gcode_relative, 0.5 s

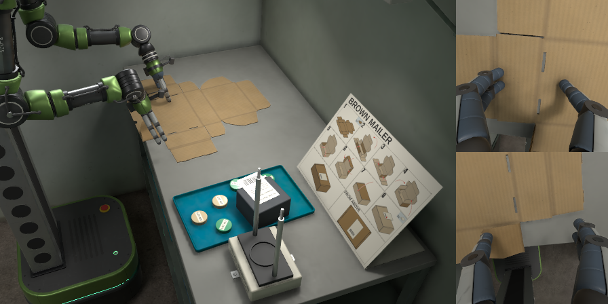R 390 -139 862, 31 -12 -94, -3 -99 11, 126, tips 0 -75 146, 12 74 147, -12 75 146. L 492 138 821, 25 3 -97, 2 -100 -3, 90, tips 0 54 146, 12 -53 147, -12 -53 146. Base. Camera 175 -1364 1814, 28 70 -66, 93 -37 0

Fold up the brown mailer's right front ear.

T1 G91 G1 X69.6 Y-42.7 Z2.9
T1 M100 (thumb) 0.0 -1.1 0.1
T2 G91 G1 X0.0 Y0.0 Z0.0 A0.0 B0.0 C0.0 S93.8
